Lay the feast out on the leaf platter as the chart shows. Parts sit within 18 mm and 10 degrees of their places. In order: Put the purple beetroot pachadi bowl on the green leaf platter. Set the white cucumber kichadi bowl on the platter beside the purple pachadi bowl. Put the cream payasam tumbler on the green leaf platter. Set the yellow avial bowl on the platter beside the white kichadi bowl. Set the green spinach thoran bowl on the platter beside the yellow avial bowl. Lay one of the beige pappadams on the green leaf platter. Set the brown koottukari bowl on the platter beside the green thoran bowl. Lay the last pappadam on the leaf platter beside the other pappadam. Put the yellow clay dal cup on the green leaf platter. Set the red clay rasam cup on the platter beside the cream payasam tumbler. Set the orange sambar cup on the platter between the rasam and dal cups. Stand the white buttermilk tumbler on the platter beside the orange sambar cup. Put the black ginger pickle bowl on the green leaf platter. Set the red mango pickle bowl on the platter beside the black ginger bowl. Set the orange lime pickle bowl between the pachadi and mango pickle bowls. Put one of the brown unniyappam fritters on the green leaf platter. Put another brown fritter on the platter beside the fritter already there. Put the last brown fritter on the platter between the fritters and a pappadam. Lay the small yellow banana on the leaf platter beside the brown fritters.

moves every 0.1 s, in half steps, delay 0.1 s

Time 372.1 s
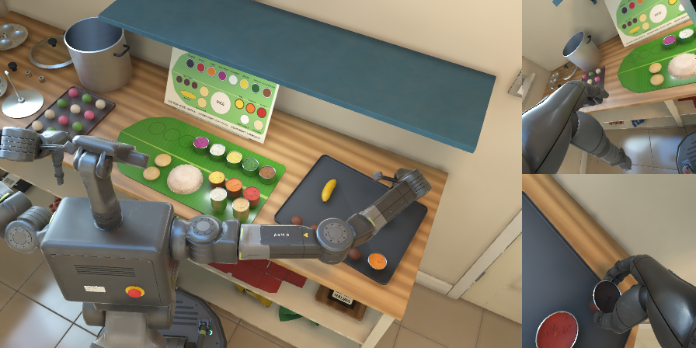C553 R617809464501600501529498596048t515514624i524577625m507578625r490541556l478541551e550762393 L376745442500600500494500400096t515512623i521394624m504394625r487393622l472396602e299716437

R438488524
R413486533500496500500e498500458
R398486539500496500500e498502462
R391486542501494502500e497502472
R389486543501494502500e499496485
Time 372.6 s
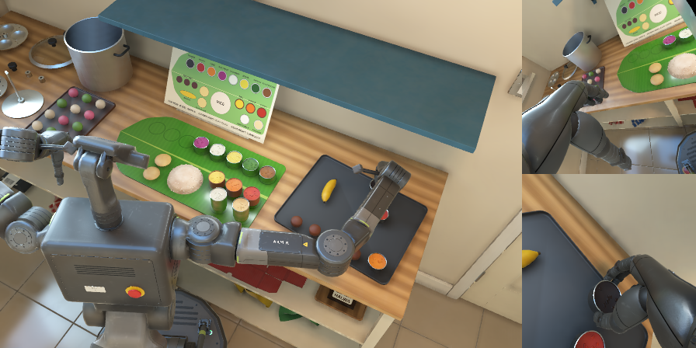C553 R600807471501600501527499596048t515514624i524577625m507578625r490543556l478542551e549762384 L376746442500600500494500400096t515512623i521394624m504394625r487393622l472396602e299716437

R389492543e500502491
R391494542500496500500
R389494543500494500500
R389498543498494501500
R389496543499494503500
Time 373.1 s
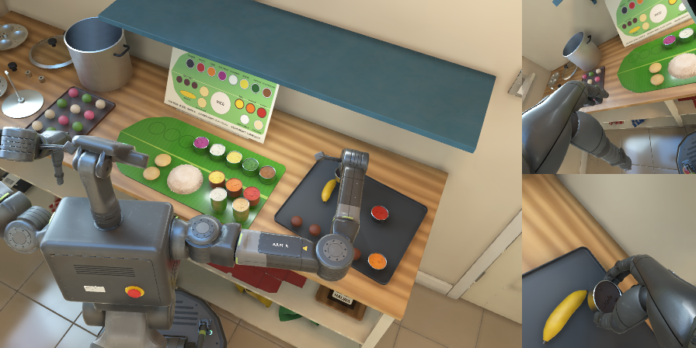C553 R572805482501600501523498597048t515514624i524577625m507578625r490543556l478542551e549762382 L376746442500600500494500400096t515512623i521394624m504394625r487393622l472396602e299715437

R391498542501496502500
R389498543500496500500
R389498543500494500500t502514498
R391496542
R391496542501496502500
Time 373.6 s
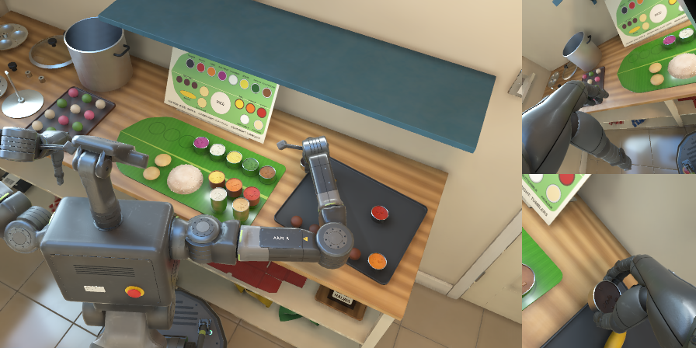C553 R544805493501600501519499598048t515514624i524577625m507578625r490543556l478542551e550762391 L376746442500600500494500400096t515512623i521394624m504394625r487393622l472396602e299715437

R389498543500494500500
R390498541500494500500
R390498541500496500500
R388498542500496500500e483502586
R391498542500494500500
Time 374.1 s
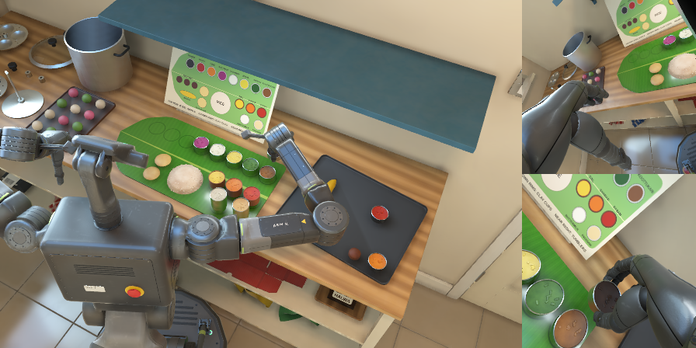C553 R519805503500600501515499599048t515514624i524577625m507578625r490543556l478542551e549764410 L376746443500600500494500400096t515512623i521394624m504394625r487393622l472396602e299715437

R389496543500494500500
R390496541500496500500
R390498541500496500500
R390498541500494500500e447498592
R393498541e443496588
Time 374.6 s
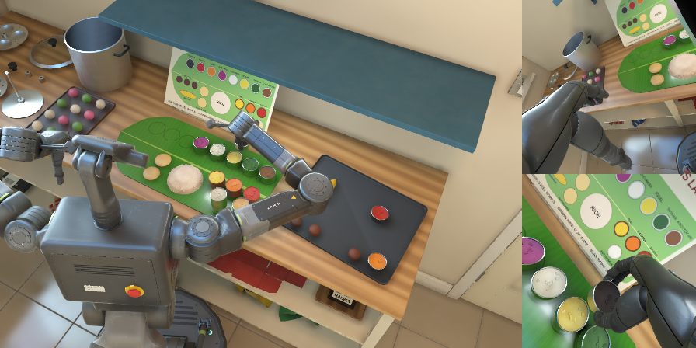C553 R488805516500600501510499599048t515514624i524577625m507578625r490543556l478542551e540765434 L376746443500600500494500400096t515512623i521394624m504394625r487393622l472396602e299715437

R392494540503496501500e436496584
R392498540502494499500
R390496541500494500500
R390498541500496500500t500513498
R392496540501496502500e414496564
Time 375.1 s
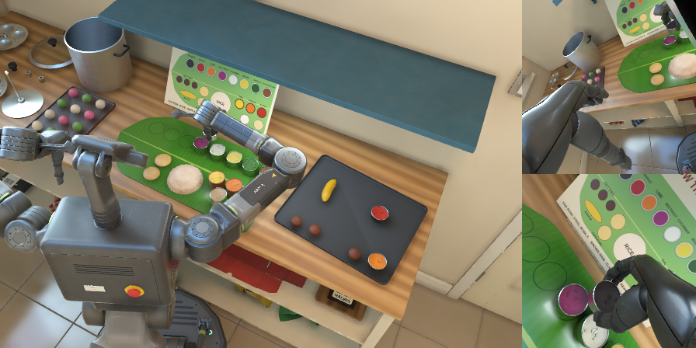C553 R460805527501600501506499600048t515514624i524577625m507578625r490543556l478542551e523765456 L375746443500600500494500400096t515512623i521394624m504394625r487393622l472396602e299715437

R394496539503494501500e410494557
R392496540e406494553
R392500540500496500500e398498548
R395506541500496500500e396502540
R398512539503494501500e398506530
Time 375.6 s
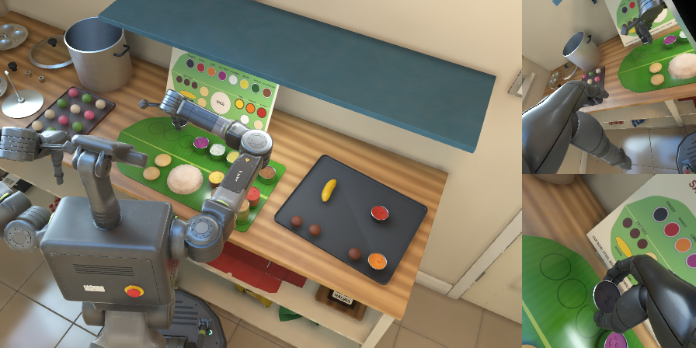C553 R435805537500600501502499600048t515514624i524577625m507578625r490543556l478542551e499764471 L375746443500600500494500400096t515512623i521394624m504394625r487393622l472396602e299716437

R412528531e409514521
R430536526503496501500e423518514
R452542517
R476536511
R493530504
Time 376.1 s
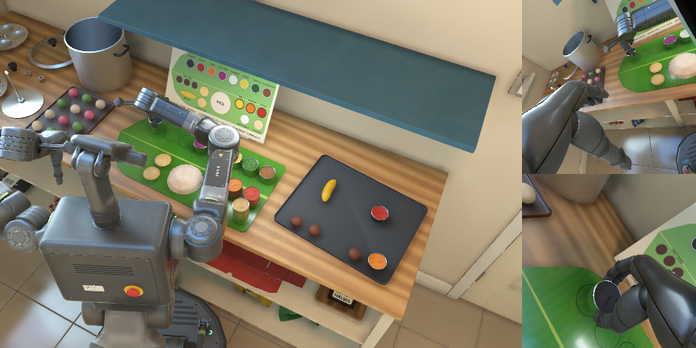C553 R411813547500600501498499600048t515514624i524577625m507578625r490543556l478542551e477767476 L375746443500600500494500400096t515512623i521394624m504394625r487393622l472396602e299715437

R500520500500500500500t500510499i500495499m499495499
R501510497t500503500i500498500m500498500
Rt500499500i500501500m500501500
R501500497t500499500i500502500
Rt500498500i500502500m500502500
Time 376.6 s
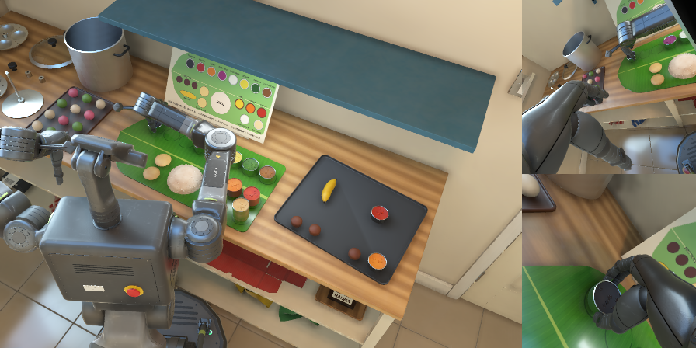C553 R410818548500600501498499600049t515513624i524577625m506578626r490543556l478542551e475770476 L375746443500600500494500400096t515512623i521394624m504394625r487393622l472396602e299715437

Rt500498500i500503500m500503500
Rt500495500i500507500m500506500r500499502l500499501
Rt500494500i500508500m500508500r500497503
Rt500496500m500506500r500499505l501498505
R505496497r500499503l501499503
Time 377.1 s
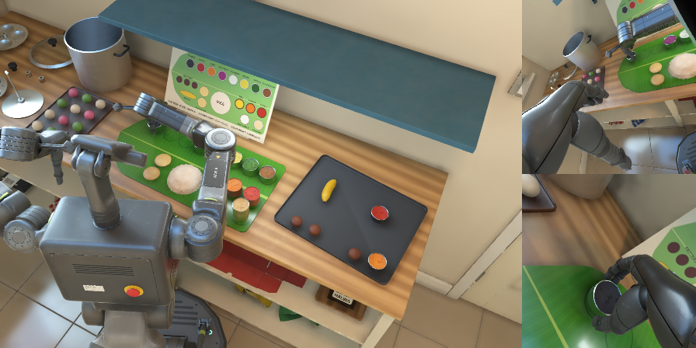C553 R409818548500600501498499600061t515508624i524584626m506584626r490541557l478541552e475770476 L375746443500600500494500400096t515512623i521394624m504394625r487393622l472396602e299715437

R506496494r500500506l501499506
Rl500499504
Rr500500504l500499504
Rr500500502
hold
R502494499r500500501
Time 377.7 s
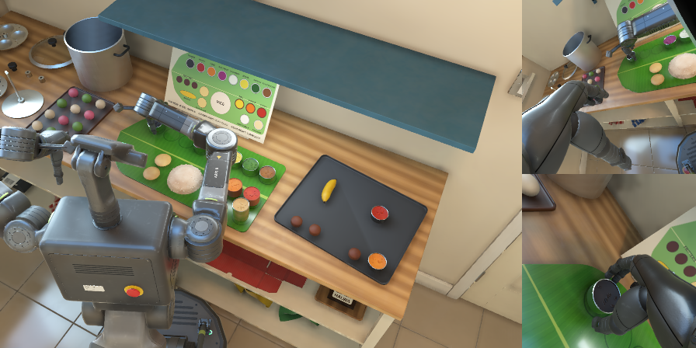C553 R410818547500600501498499600066t515506624i524587625m506588626r490540565l478539559e476770476 L375746443500600500494500400096t515512623i521394624m504394625r487393622l472396602e299715437

R502486499
R505474497
R512462493
R526456486t500499500i499501500m500501500
R550460475
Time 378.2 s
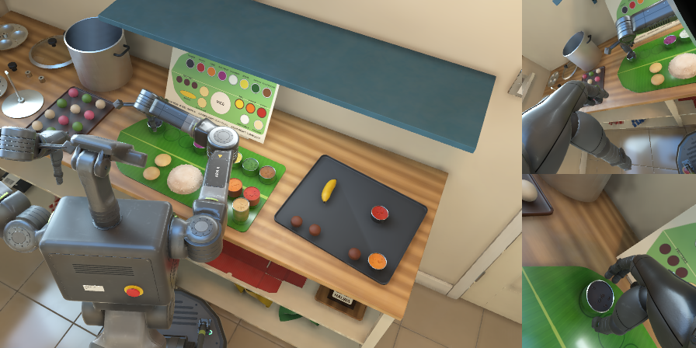C553 R411814547500600501498499600066t515506624i524587625m506588626r490540566l478539559e477768476 L375746443500600500494500400096t515512623i521394624m504394625r487393622l472396602e299715437

R573470463500502500500e581484486
R595482453i500501500e600488476
R604492449500502500500e608496465
R609498446498502501500e608502456
R608500444498502501500e604504449
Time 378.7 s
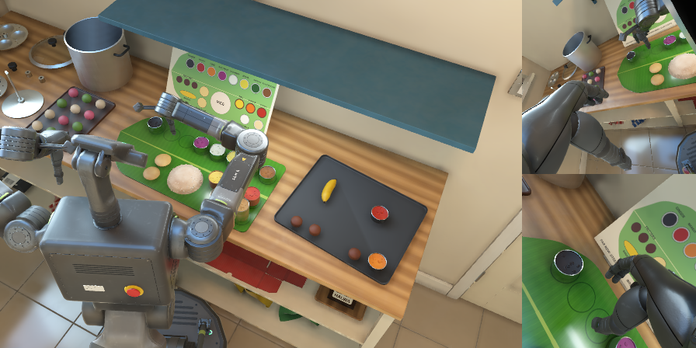C553 R433808536500600502500498600068t515505624i523588625m506588626r490540566l478539559e499765471 L375746443500600500494500400096t515512623i521394624m504394625r487393622l472396602e299715437

R608500444e599504440
R607500445497502499500e594502434
R609498446499504498500e590500427
R609498446e586500420
R609496446500502500500e580498412
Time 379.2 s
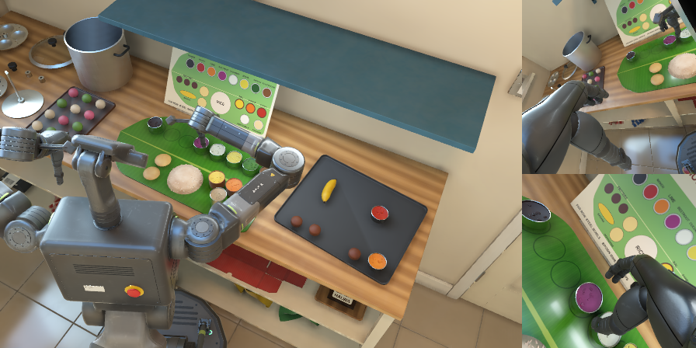C553 R460808522500600502502498600068t515505624i523588625m506588626r490540566l478539559e524766455 L375746443500600500494500400096t515512623i521394624m504394625r487393622l472396602e299716437

R608498447498502501500e575498403
R608500444e566496399
R607498445500502500500
R608498447
R608496447499502498500
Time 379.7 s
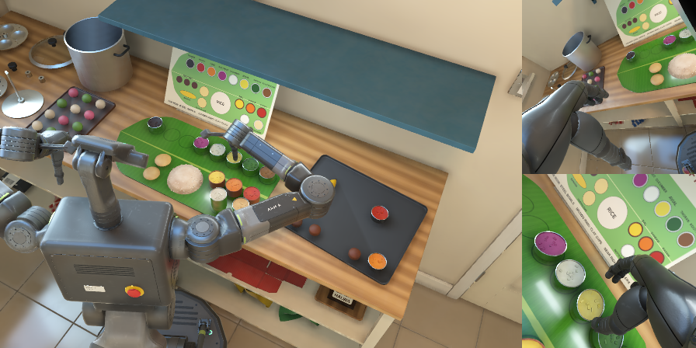C553 R488808508500600502504498600068t515505624i523588625m506588626r490540566l478539559e542765429 L376746443500600500494500400096t515512623i521394624m504394625r487393622l472396602e299716437

R608498447497504499500
R605498446
R606498448500502500500
R608498447
R608500447500502500500
